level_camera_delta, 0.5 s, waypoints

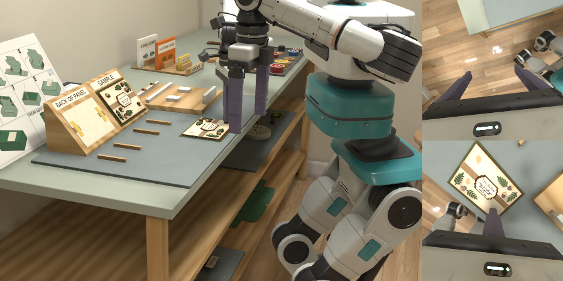R 61 593 1741, 0 100 0, -28 0 96, 0. L 87 419 1230, 0 100 0, 44 0 90, 126. Base. Camera 626, 1 36 93, 100 -2 0

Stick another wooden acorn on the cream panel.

R451454561499513500527 L500500500 B500500500
